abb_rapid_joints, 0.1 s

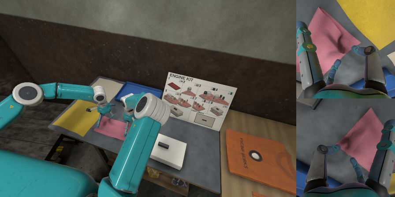R joints 117 41 -130 91 -52 48 141, 508 -189 43, 1 1 -100, 8 100 1, 38, tips 0 -26 123, 96 0 108, 0 26 123, -96 0 109. L joints 111 12 -114 59 -52 63 135, 525 -15 42, 2 0 -100, 18 98 0, 42, tips 0 28 123, 96 0 109, 0 -27 123, -96 0 108. Torso joints 362. Base. Camera 55 -373 782, 68 12 -72, 20 -98 3
T_ROB_R: MoveAbsJ [117.3,41.0,-130.1,90.9,-52.4,48.1,141.1], vmax, fine, tool0;
T_ROB_R: g_MoveTo 38.3;
T_ROB_R: Set_thumb [0.0,-25.9,123.2];
T_ROB_R: Set_index [96.3,0.0,108.3];
T_ROB_R: Set_middle [0.0,25.8,123.0];
T_ROB_R: Set_ring [-96.0,0.0,108.8];
T_ROB_L: MoveAbsJ [111.0,11.9,-114.1,58.8,-52.0,63.4,135.1], vmax, fine, tool0;
T_ROB_L: g_MoveTo 41.6;
T_ROB_L: Set_thumb [0.0,27.7,123.0];
T_ROB_L: Set_index [96.2,0.0,108.6];
T_ROB_L: Set_middle [0.0,-27.2,122.7];
T_ROB_L: Set_ring [-96.4,0.0,108.3];
Set_torso [361.6];
Set_base [0.0,0.0,0.0];

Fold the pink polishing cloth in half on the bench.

T_ROB_R: MoveAbsJ [118.4,41.8,-129.8,91.2,-51.8,49.4,140.7], vmax, fine, tool0;
T_ROB_R: Set_thumb [0.0,-25.7,123.2];
T_ROB_R: Set_index [96.3,0.0,109.1];
T_ROB_R: Set_middle [0.0,25.5,122.8];
T_ROB_R: Set_ring [-96.5,0.0,108.7];
T_ROB_L: MoveAbsJ [111.9,12.4,-113.6,58.7,-51.5,64.6,134.8], vmax, fine, tool0;
T_ROB_L: g_MoveTo 42.1;
T_ROB_L: Set_thumb [0.0,27.8,123.0];
T_ROB_L: Set_index [95.6,0.0,109.1];
T_ROB_L: Set_middle [0.0,-28.2,122.7];
T_ROB_L: Set_ring [-96.6,0.0,108.1];
Set_base [-0.1,0.0,0.0];
